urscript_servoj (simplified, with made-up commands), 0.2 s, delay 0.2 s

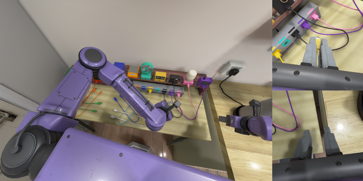R joints 101 108 69 137 46 73 7, 401 -383 147, 43 3 -90, 10 -99 2, 28. L joints 96 8 62 122 -3 87 56, 411 -99 135, 72 -37 -59, -66 -64 -40, 11. Torso joints 828. Base. Head 16 57. Camera 117 19 681, 52 15 -84, 28 -96 0
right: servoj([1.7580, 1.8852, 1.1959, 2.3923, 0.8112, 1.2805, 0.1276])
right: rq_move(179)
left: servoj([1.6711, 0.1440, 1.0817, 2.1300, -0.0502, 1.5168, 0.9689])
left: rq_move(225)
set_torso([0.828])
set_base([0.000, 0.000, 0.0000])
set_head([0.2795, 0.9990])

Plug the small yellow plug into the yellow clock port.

right: servoj([1.7380, 1.9056, 1.2179, 2.3816, 0.8521, 1.2479, 0.0916])
left: servoj([1.6255, 0.2281, 1.1485, 2.1215, -0.0144, 1.6194, 1.1110])
left: rq_move(255)
set_torso([0.827])
set_base([0.000, 0.000, -0.0001])
